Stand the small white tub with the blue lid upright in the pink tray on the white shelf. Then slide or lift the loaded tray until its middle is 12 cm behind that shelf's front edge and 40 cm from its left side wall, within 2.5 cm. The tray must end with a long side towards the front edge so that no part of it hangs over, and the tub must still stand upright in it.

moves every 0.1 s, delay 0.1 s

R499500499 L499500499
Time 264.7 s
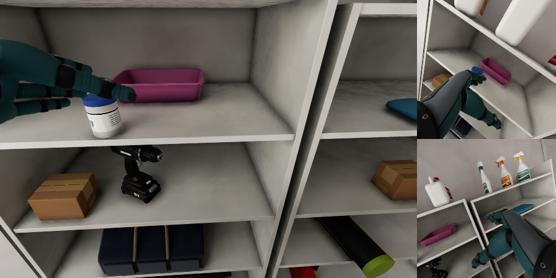C530 R570519270442538572561462569096t515488623i521606624m504606625r487607622l472604602e605563182 L468519311561538570575503434096t515512623i521394624m504394625r487393622l472396602e404540257

L497501501499498501500
L495504506497496502500
L491506510494493503500
L487508514493490504500
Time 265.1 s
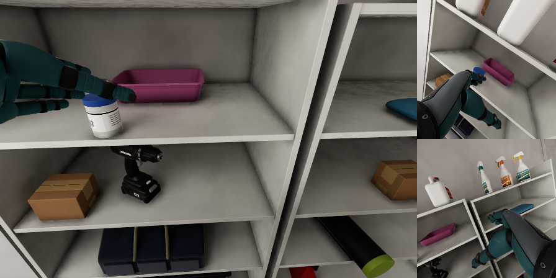C530 R570519270442538572561462569096t515488623i521606624m504606625r487607622l472604602e605563182 L467520313557541571577502437096t515512623i521394624m504394625r487393622l472396602e404539257

L483510517492487504500
L480512520492485504500
L476513521493483502500
L472514520496482500500
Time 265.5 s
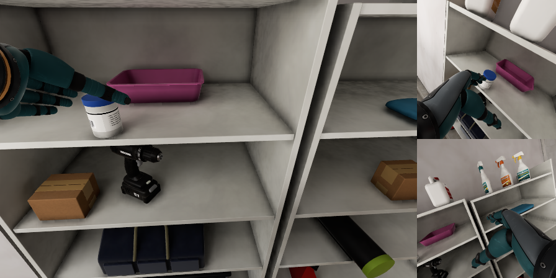C530 R570519270442538572561462569096t515488623i521606624m504606625r487607622l472604602e605563182 L458525322539553575589500454096t515512623i521394624m504394625r487393622l472396602e406533255

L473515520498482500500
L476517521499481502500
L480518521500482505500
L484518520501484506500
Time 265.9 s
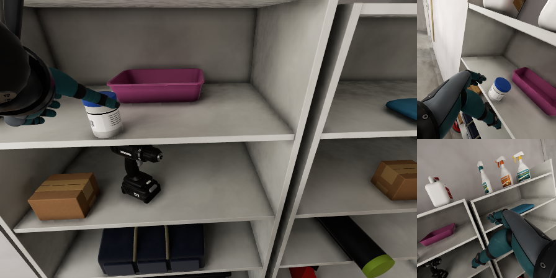C530 R570519270442538572561462569096t515488623i521606624m504606625r487607622l472604602e605563182 L446533331516556581598501480096t515512623i521394624m504394625r487393622l472396602e408529256

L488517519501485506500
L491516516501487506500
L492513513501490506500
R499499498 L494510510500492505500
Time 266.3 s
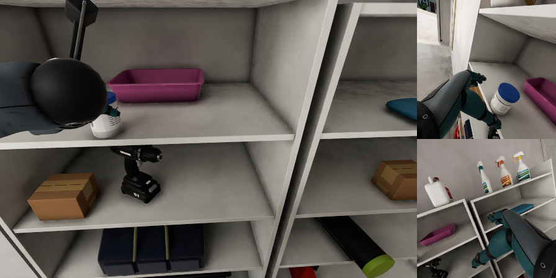C530 R570519270442538572561462569096t515488623i521606624m504606625r487607622l472604602e605563181 L440540340494556583599511500096t515512623i521394624m504394625r487393622l472396602e413521263

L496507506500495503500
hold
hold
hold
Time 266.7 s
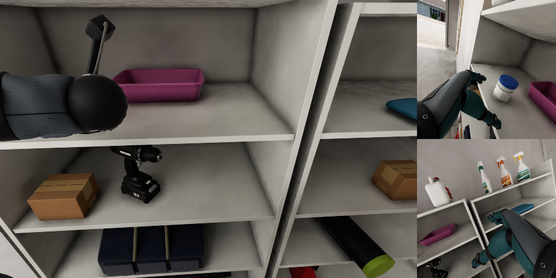C530 R570518270442538572561462569096t515488623i521606624m504606625r487607622l472604602e605563181 L439542342487555582599514506096t515512623i521394624m504394625r487393622l472396602e416518268

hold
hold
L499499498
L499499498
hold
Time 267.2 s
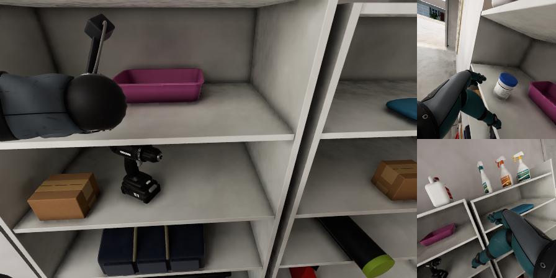C530 R570519270442538572561462569096t515488623i521606624m504606625r487607622l472604602e605563181 L439542342487555582599514506096t515512623i521394624m504394625r487393622l472396602e416518268

hold
L493500507500497500500
L485500516500494500500
L478500524500492500500
L474500529501491500500
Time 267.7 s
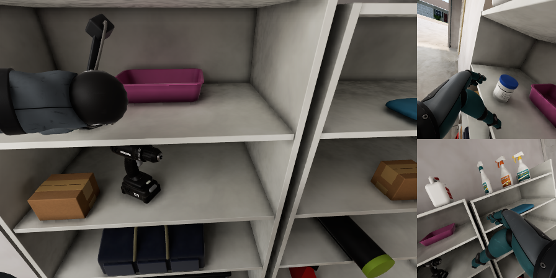C530 R570519270442538572561462569096t515488623i521606624m504606625r487607622l472604602e605563182 L435542346483556581598514511096t515512623i521394624m504394625r487393622l472396602e416518270

L474501532501492500500
L477501532500493500500e507500520
L484501529e508500519
L490501526
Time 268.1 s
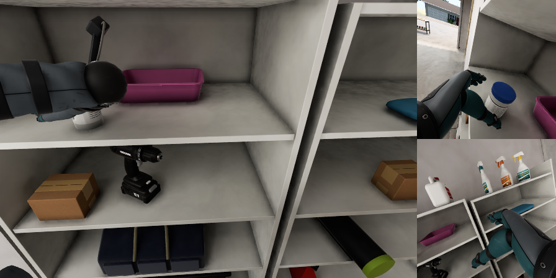C530 R570519270442538572561462569096t515488623i521606624m504606625r487607622l472604602e605563181 L424543359474556579596514522096t515512623i521394624m504394625r487393622l472396602e418518278

L494500520501499500500
L497500513
L498500506
hold
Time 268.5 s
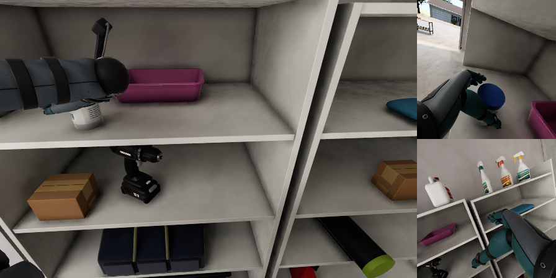C530 R570519270442538572561462569096t515488623i521606624m504606625r487607622l472604602e605563181 L421544369472556578596514524096t515512623i521394624m504394625r487393622l472396602e420520284

L500499498
hold
hold
hold
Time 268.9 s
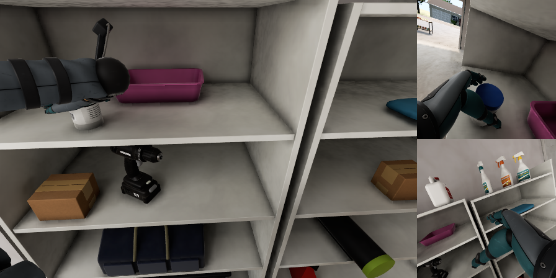C530 R570519270442538572561462569096t515488623i521606624m504606625r487607622l472604602e605563181 L421543370472555578596514524096t515512623i521394624m504394625r487393622l472396602e420520284

Lt500495501i500505501m500506500r500506500l500504502
Lt500489501i500511501m500511500r500511500l500508504
Lt500489501i500512501m500512500r500512500l500508504
Lt500487500i500512500m500512500r500512500
Lt500488500i500511500m500512500r500512500l501506503
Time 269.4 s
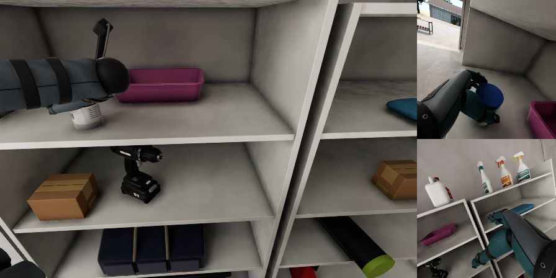C530 R570519270442538572561462569096t515488623i521606624m504606625r487607622l472604602e605563181 L421543370472555578596514524081t515501624i521406626m504405625r488405622l472403606e420520284

Lt500488500i500511500m500512500r500512500l501509503
Lt500490500i500503500m500502500r500505500
Lt501476498i500511500m500502499
Lt503460493i499519499m500506499
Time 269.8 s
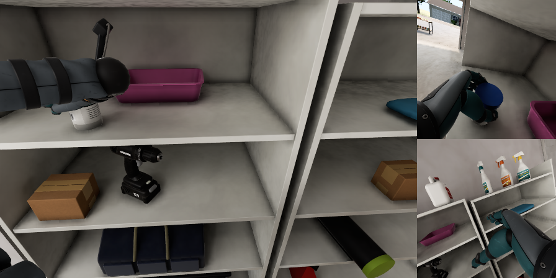C530 R570519270442538572561462569096t515488623i521606624m504606625r487607622l472604602e605563181 L421544370472555578596514524065t515494624i521412625m504414625r488416622l473412609e420520284

Lt503459491i499523498m500509498
L501495499t503458489i499528496m500514498r500501500l500502500
L502488500501500501500i500529496m500515498r500504500l500505500
L505484502502500503500
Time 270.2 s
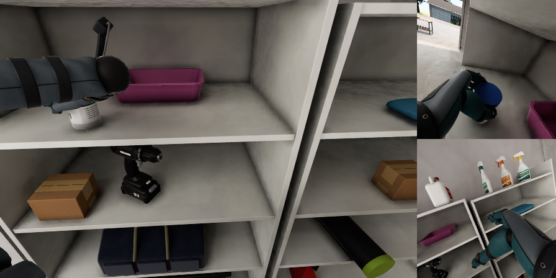C530 R570519270442538572561462569096t515488623i521606624m504606625r487607622l472604602e605563181 L421542370472555578596514524062t514489624i521411625m504413625r487415622l473414609e421520284

L509486504502500505500t504460490r500506500
L509491504502500505500t504464492i499523498m501513498
L505495502t504470495i499519499m501511499r500504500
Lt503475496i500516499m500507499r500503500
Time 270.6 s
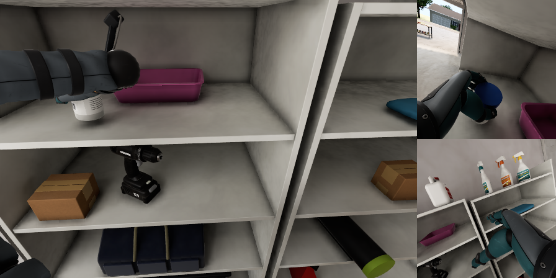C530 R570519270442538572561462569096t515488623i521606624m504606625r487607622l472604602e605563181 L424538372469552580595519525062t515490625i521412625m504414625r487418622l473418609e424518287

L499498498501501500500t502478497i500514499m500508499r500502500
Lt501480498i500513500m500507499
Lt501477497i500517499m500508499
L504496500501501502500t502469495i500520499m500509499r500503499
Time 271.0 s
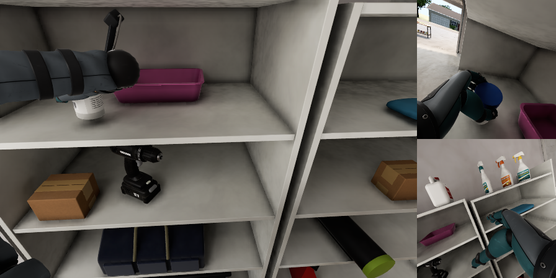C530 R570518270442538572561462569096t515488623i521606624m504606625r487607622l472604602e605563181 L424537372469551580595519524063t515491624i521412625m504415625r487418622l473418609e424518287

L509490504503503505500t503460491i500524497m500512498r500504499
L514484509505506507500t504457489i499526497m501513498e510493504
L517481512507508509500t504455488i499528496m501514497l500501500e511494505
L520479514508509511500t504457489i499527496m501513498e507501510
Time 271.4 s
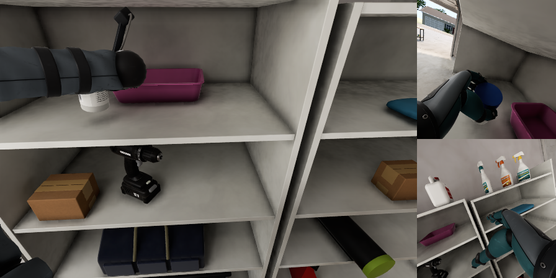C530 R570518270442538572561462569096t515488623i521606624m504606625r487607622l472604602e605562181 L429532376471544585595526519062t515491624i521413625m504415625r487419621l473418609e426516288

L521477516508509512500t503460491i500525497m500513498e505505512
L521480520507511510500t503465493i500521498m500511498e503508514
L522483525507513509500t502470495i500518499m500509499r501502500e503510515
L522488531505515506500t502475496i500515499m500507499e502514517
